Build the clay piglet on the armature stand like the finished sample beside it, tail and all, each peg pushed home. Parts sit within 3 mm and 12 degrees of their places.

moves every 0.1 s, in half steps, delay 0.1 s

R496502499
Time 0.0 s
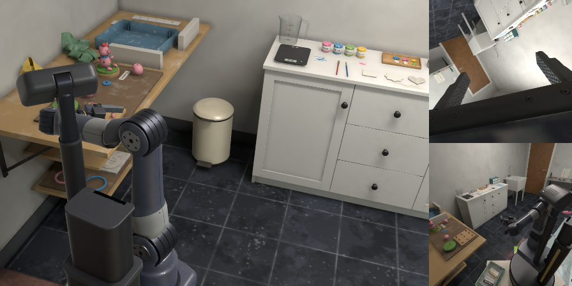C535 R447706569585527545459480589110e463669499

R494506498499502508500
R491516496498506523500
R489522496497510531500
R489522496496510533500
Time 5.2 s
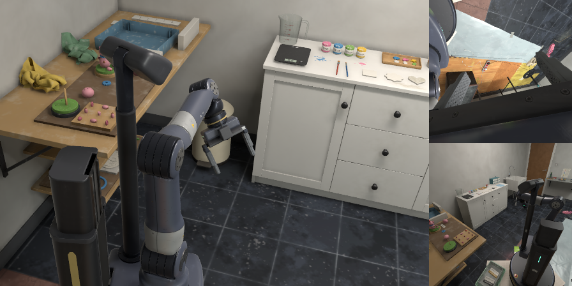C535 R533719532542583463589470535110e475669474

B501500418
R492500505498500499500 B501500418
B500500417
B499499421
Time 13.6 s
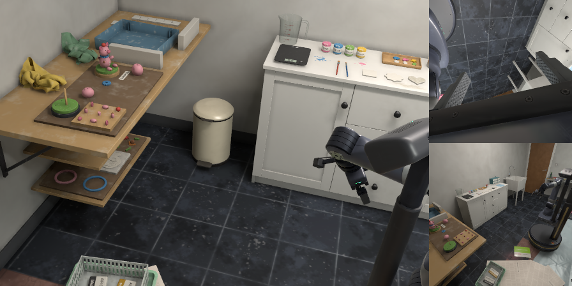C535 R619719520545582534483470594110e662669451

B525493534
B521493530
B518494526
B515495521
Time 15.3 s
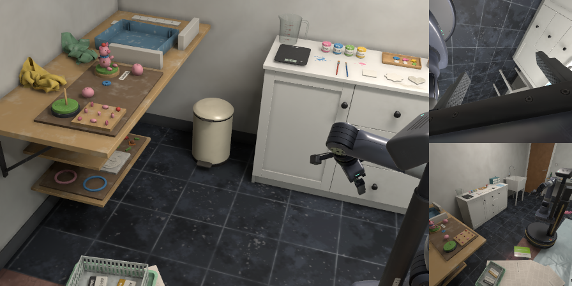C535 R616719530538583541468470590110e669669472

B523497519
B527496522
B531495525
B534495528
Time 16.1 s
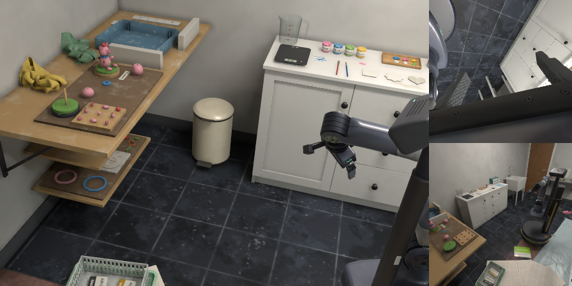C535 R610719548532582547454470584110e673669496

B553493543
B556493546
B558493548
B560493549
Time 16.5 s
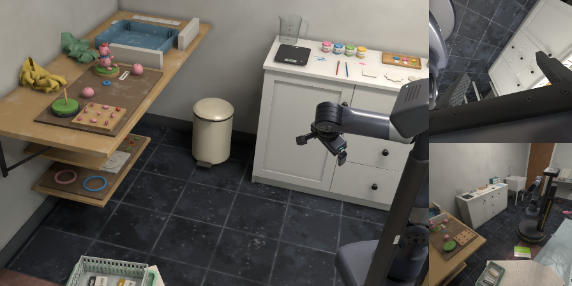C535 R604719564525582551443470577110e673669520

B563493551
B566493554
B566493555
B568492557
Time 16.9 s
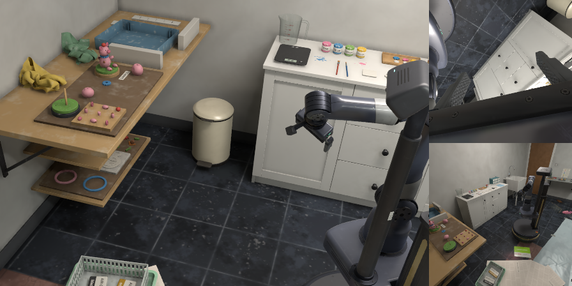C535 R592719582515582554430470565110e667669555

B571492558
B572492559
B573493559
B573492560
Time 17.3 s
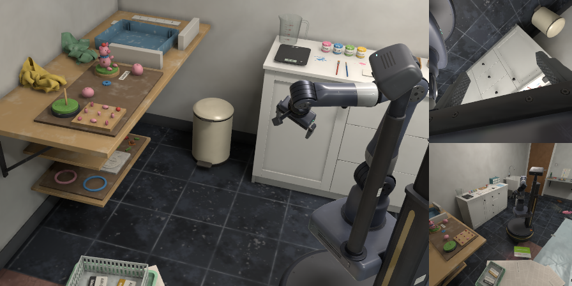C535 R577719599505582556420470551110e655669585

B574492561
B573492560
B574493560
B574492561
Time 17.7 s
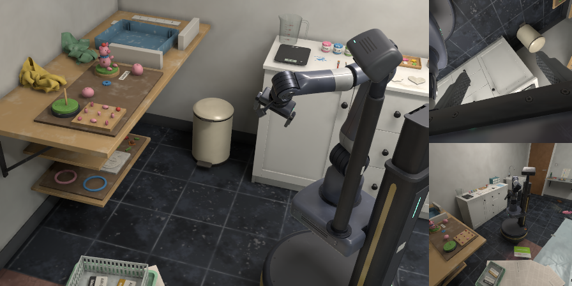C535 R559719612495582556411470536110e638669613

B574492561
B572492560
B571493559
B570493557
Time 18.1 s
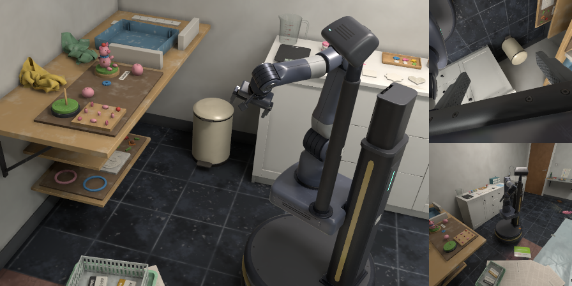C535 R541719621486582555407470521110e622669632

B569492557
B568492556
B565493553
B562493551
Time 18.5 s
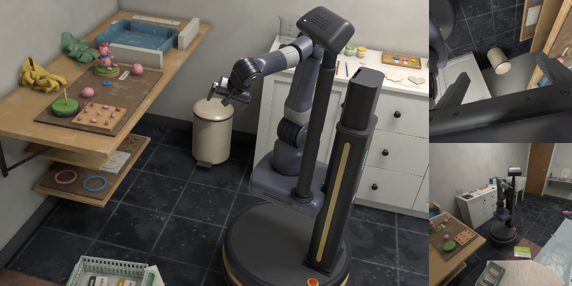C535 R518719628475582551405470502110e592669657

B560493549
B558493548
B556494546
B553494543
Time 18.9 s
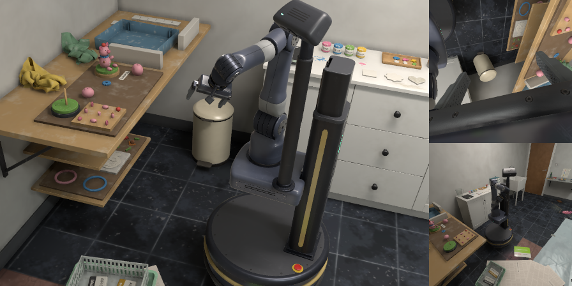C535 R502719630469582547405470490110e575669667

B549494540
B545494538
B543494536
B539495532
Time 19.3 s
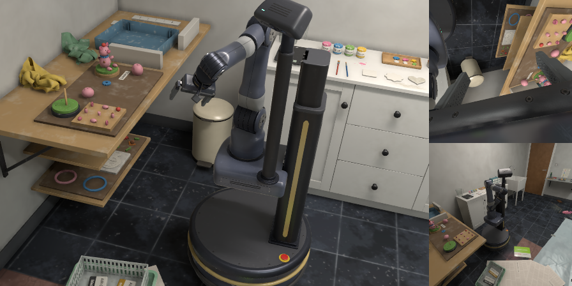C535 R486719629463582543407470477110e550669677

B535495528
B531496525
B527496523
B523497520
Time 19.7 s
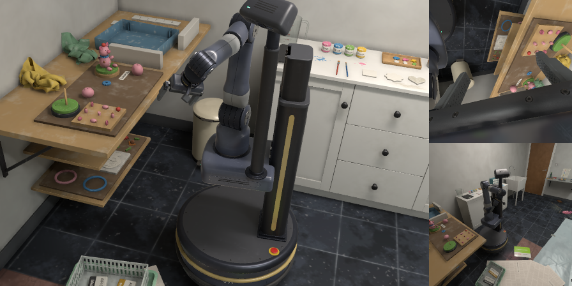C535 R476719628460582540409470470110e536669681

B518497515
B514498511
B510498509
B506499505
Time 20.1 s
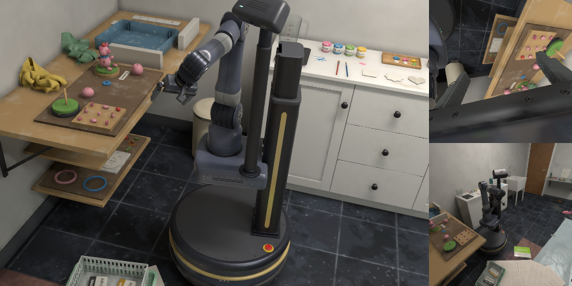C535 R471719627458582538411470466110e529669682

hold
hold
hold
hold
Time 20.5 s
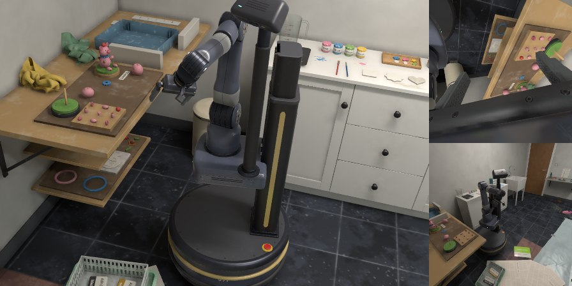C535 R471719627458582538411470466110e529669682

R496500516497506503500
R491500531496512505500
R486502542492520510500
R484502548489528513500
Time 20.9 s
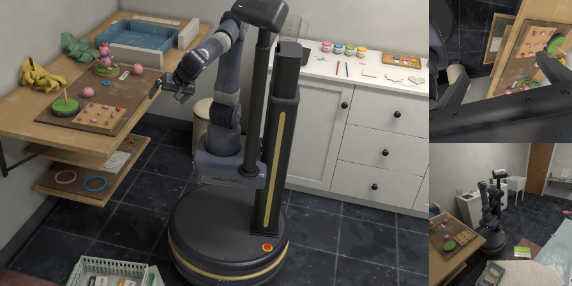C535 R470720631458582539410467472110e530669684

R483502556488532515500
R482502559488532515462
R483502562488532515500
R483502562488532515500
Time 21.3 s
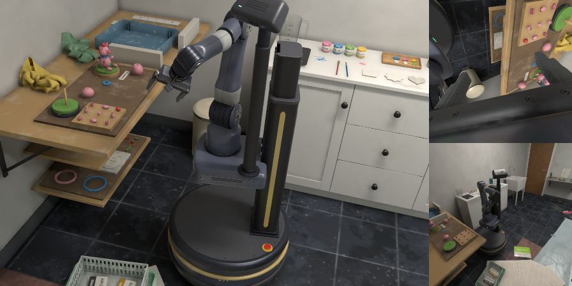C535 R466720645459581541411454501098e536670691

R482502559488532515500
R481502561488532515500
R481502563488532515500
R481502563488532515500
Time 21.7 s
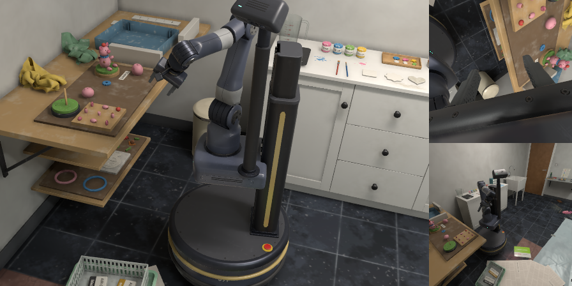C535 R462721658460581544420446527072e542671694

R481504561490530515500
R481504561490530515500
R481502563488532515500
R481502563488532515500
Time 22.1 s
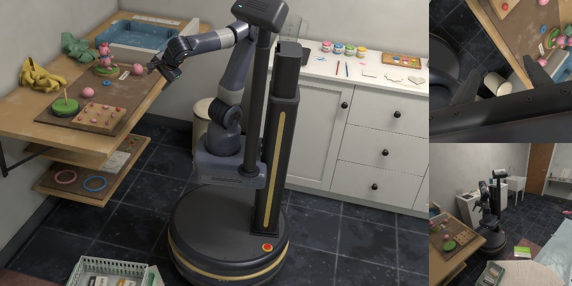C535 R458722672462580546436441549072e548672694

R479502562488532515500
R478504564488532515500
R481504563488532515500
R481504563490532515500
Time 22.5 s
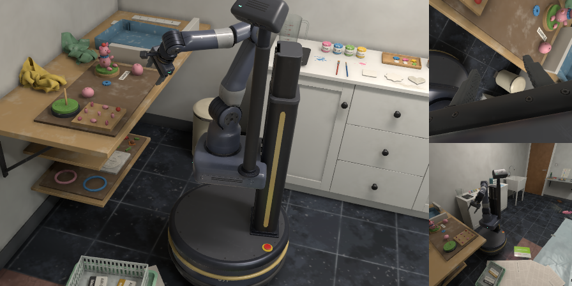C535 R454723684464580547454441566072e552673690

R481504563490530515500
R480504565488532515500
R481504563488532515500
R481504563490532515500
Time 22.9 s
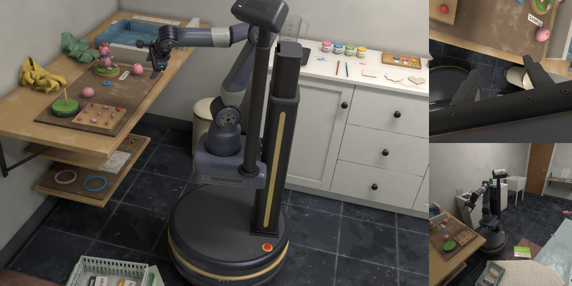C535 R449724700467581549482444581072e552672682

R481504563489532517500
R480504565488532515500
R481504563488530515500
R481506563488530515500
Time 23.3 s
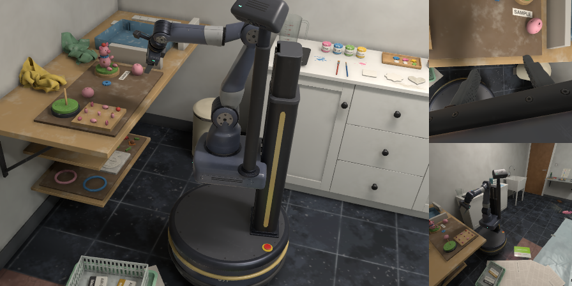C535 R445725714469582549509451587072e546671677

R481506563488532515500
R481506563490532515500
R481506563490532515500
R481506563488532515500
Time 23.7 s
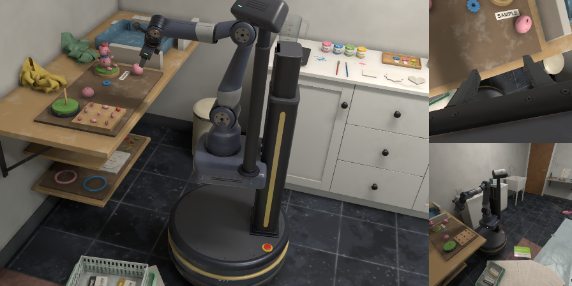C535 R441726726471582549532460586072e540670675

R481508563488532515500
R481508563488530515500
R481510563488532515500
R481510563488532515500
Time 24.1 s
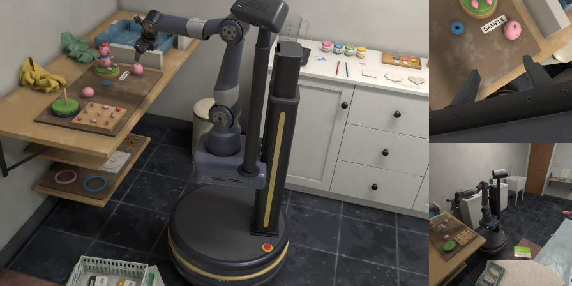C535 R436728741474584547559475577072e527669679

R481510561490532515500
R481512561490532515500
R481516561488532515500
R482518559488530515500
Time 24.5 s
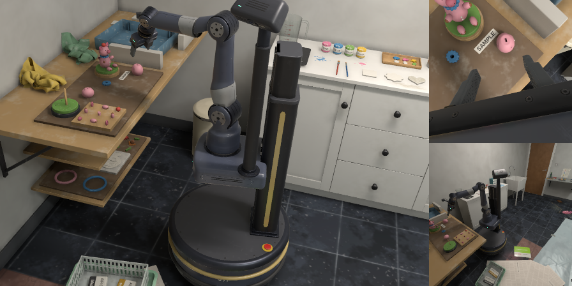C535 R432731755476586546578489562072e517669685

R483522556491530514500
R483528551491528514500
R486534537495516509500
R493536523
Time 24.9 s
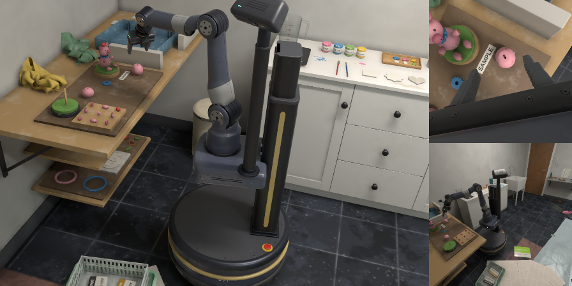C535 R428738765477587544588500547072e509671691

R496524511500500500500
hold
hold
R503498499
